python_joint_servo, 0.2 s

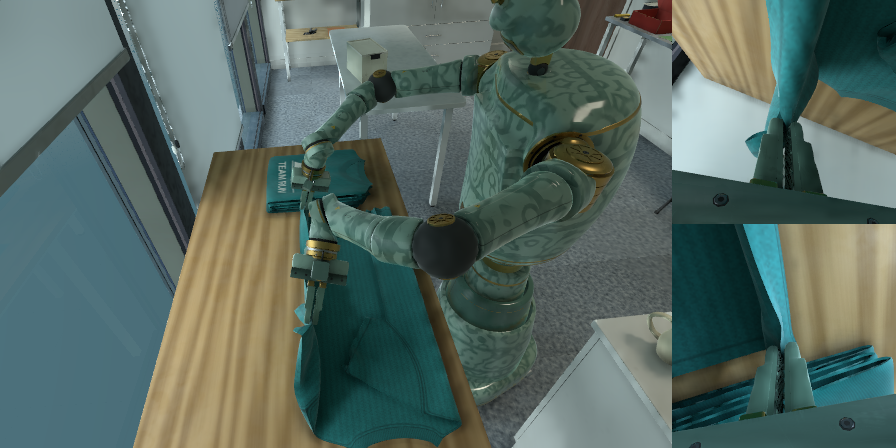R joints 88 18 -100 71 -128 76 -61, 609 -96 869, 26 5 -96, 95 14 27, 4. L joints 103 40 -116 94 103 -129 17, 544 380 973, 16 75 -64, -97 2 -23, 4. Torso joints 323. Base. Camera 456 806 1617, 5 -74 -68, -100 -3 -4
right.servo_j([1.542, 0.322, -1.748, 1.243, -2.226, 1.320, -1.069])
right.gripper.move(0.004)
left.servo_j([1.801, 0.689, -2.018, 1.641, 1.790, -2.248, 0.305])
left.gripper.move(0.004)
torso.move(0.323)
base.move(0.000, 0.000, 0.000)

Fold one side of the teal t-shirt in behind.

right.servo_j([1.540, 0.358, -1.753, 1.319, -2.269, 1.303, -1.005])
right.gripper.move(0.000)
left.servo_j([1.838, 0.699, -2.077, 1.731, 1.858, -2.294, 0.489])
left.gripper.move(0.006)
